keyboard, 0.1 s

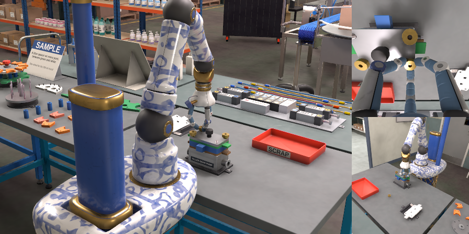R 105 650 1583, 0 100 0, -37 0 93, 18, tips 0 -17 146, 14 9 145, -15 9 146. Base. Camera 784, 0 36 93, 100 -1 0

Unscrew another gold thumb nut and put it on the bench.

> a1 q13 x15
